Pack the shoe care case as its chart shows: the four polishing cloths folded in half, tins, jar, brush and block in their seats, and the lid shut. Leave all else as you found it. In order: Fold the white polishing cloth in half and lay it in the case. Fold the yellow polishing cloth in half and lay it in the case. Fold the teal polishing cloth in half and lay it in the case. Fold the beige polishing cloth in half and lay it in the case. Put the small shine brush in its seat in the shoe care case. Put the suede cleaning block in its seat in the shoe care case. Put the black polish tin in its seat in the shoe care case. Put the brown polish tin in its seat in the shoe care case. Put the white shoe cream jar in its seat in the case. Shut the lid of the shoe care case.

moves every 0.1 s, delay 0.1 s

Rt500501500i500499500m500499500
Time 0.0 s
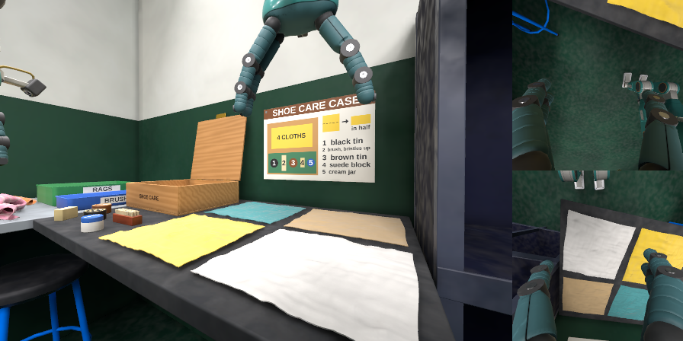C501 R513478315500600500406500533126t500425646i512574647m488574647e577432278 L402496320501600500595499468126t500575645i512426647m488426647e363455260 E519501

R502500499500502500500t500503501i500498501m500498501
R504501497500505500500t500508503i500494502m500494502
R507502495500508500500t500502501i500498501m500498501
R509503494500510500500t500513504i500490503m500490503
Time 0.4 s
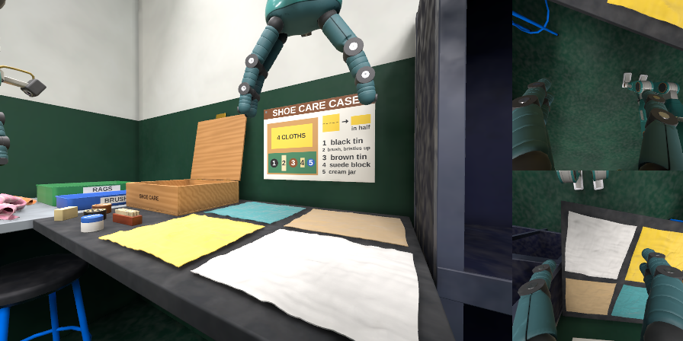C501 R514478314500600500407500538123t500430647i512570648m488570648e578431278 L402496320501600500595499468126t500575645i512426647m488426647e363456260 E519501

R511503493500512500500t500500498i500499499m500499499
R512503493500514500500t500500497i500499498m500499498
R512504492500515500500
R512504492500515500500t500501499i500498499m500498499
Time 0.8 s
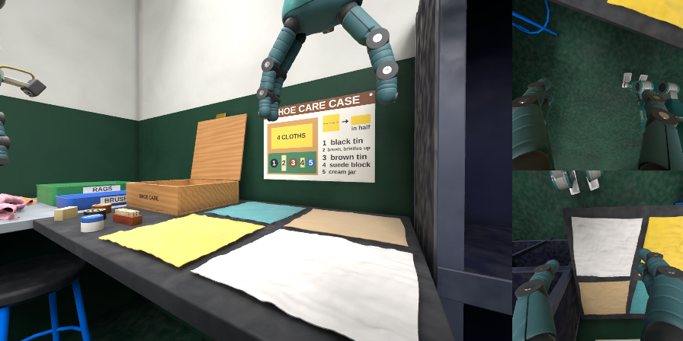C501 R519479311500600501417500555117t500433646i512567648m488567648e583431276 L402496320501600500595499468126t500575645i512426647m488426647e363456260 E519501

R513504492499515500500t500504500i500497500m500497500e513496491
R513504492499515500500t500505500i500495500m500495500
R512503492500515500500t500508500i500497500m500497500
R512503492500515500500t500510502i500492501m500492501
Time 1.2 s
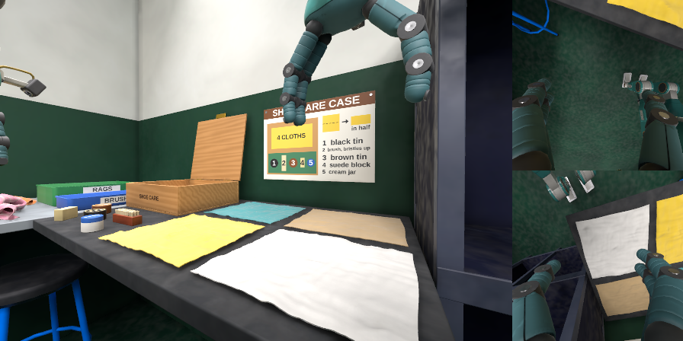C501 R525481307500600500432500573109t500437646i512563647m488563647e589430272 L402496320501600500595499468126t500575645i512426647m488426647e363456260 E519501

R512503491500514500500t500500499i500498500m500498500
R513503491500514500500t500505499i500496499m500496499
R513504492500515500500t500506499i500491499m500491499
R513504492500515500500t500504501i500498500m500498500e511496489
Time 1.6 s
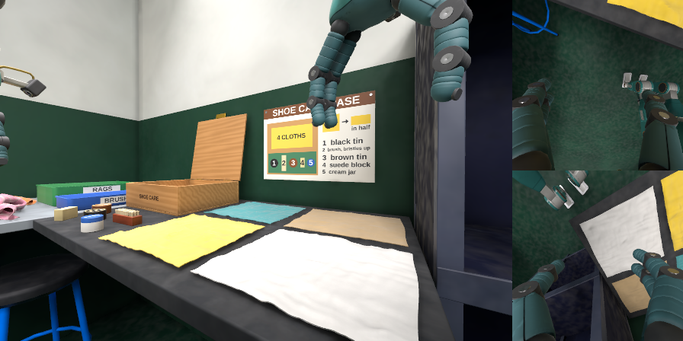C501 R530483304500600500450500587097t500443646i512558647m488558647e594429268 L402496320501600500595499468126t500575645i512426647m488426647e363456260 E519501

R513503492500515500500t500510501i500491501m500491501
R512503492500515500500t500499500i500496500m500496500
R512504492499515500500t500506499i500490499m500490499
R512504492499515500500t500506499i500496499m500496499
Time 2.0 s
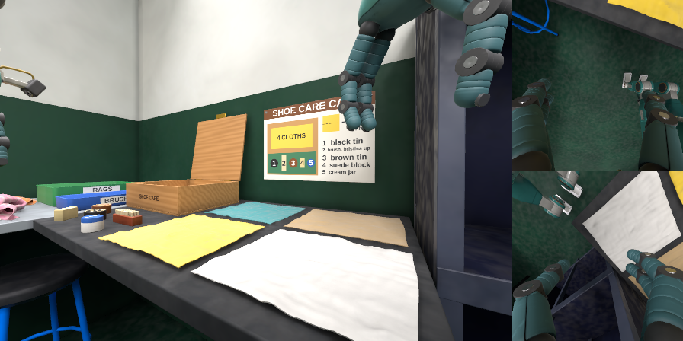C501 R536485300500600500472500596083t500449646i512550647m488550647e600428263 L402496320501600500595499468126t500575645i512426647m488426647e363456260 E519501

R513503492500514500500t500508500i500496500m500496500
R513503492500514500500t500507500i500495500m500495500
R513504492500515500500t500506500i500495500m500495500
R512504492500515500500t500507500i500494500m500494500e509497487
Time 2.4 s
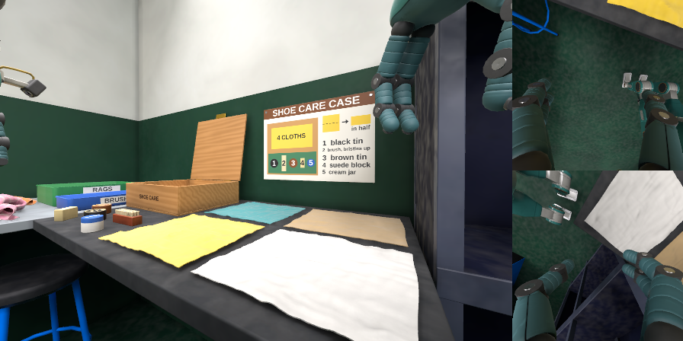C501 R541486296500600500494500600069t500458646i512543647m488543647e605428259 L402496320501600500595499468126t500575645i512426647m488426647e363456260 E519501

R512503492500515500500t500504500i500495500m500495500e509500489
R512503492500514500500t500505500i500494500m500494500e512507492
R512504492500514500500t500505500i500495500m500495500e512508492
R512504493500514500500t500505500i500495500m500495500
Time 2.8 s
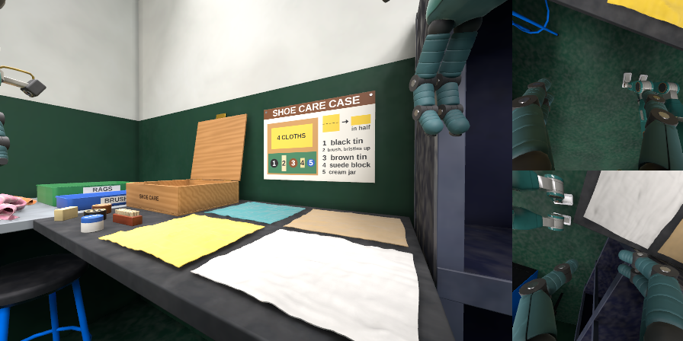C501 R547488293500600500517500599056t500464646i512537647m488537647e609429254 L402496320501600500595499468126t500575645i512426647m488426647e363455260 E519501

R510502494500511500500t500505500i500495500m500495500
R507501495499508500500i500495500m500495500
R504501497499505499500i500495500m500495500
Rt500509498i500494499m500494499
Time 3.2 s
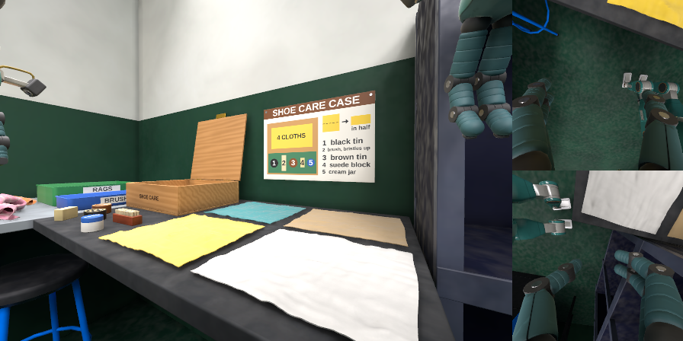C501 R551489290500600500532500595046t500469646i512532647m488532647e613431250 L402496320501600500595499468126t500575645i512426647m488426647e363456260 E519501

Rt500502500i500499500m500499500
Rt500499500i500499500m500499500
hold
hold
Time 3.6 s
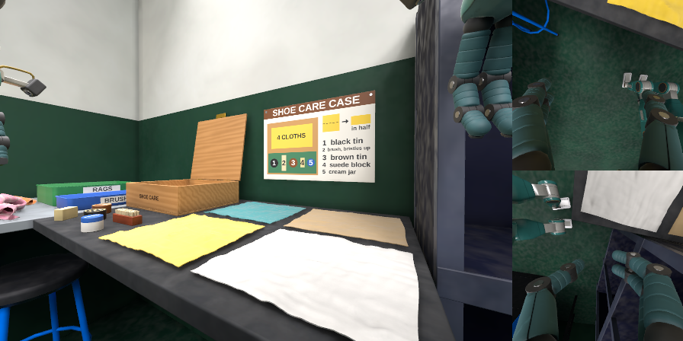C501 R551489290500600500533500595040t500472645i512529646m488529646e613430250 L402496320501600500595499468126t500575645i512426647m488426647e363456260 E519501

hold
L500501500
L501501500500500499500
L501502500500500498500e499505500
L501502500500500498500e498508500
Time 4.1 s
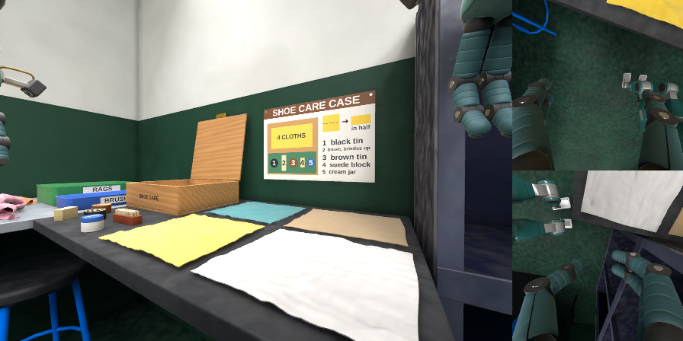C501 R551489290500600500533500595041t500470645i512529646m488529646e613430250 L402496320502600500595498468126t500575645i512426647m488426647e363456260 E519501

L502502500500500498500e499506501
L503503500500500497500e499505500
L503504501500500497500e498508500
L503505501500500497500e498510501
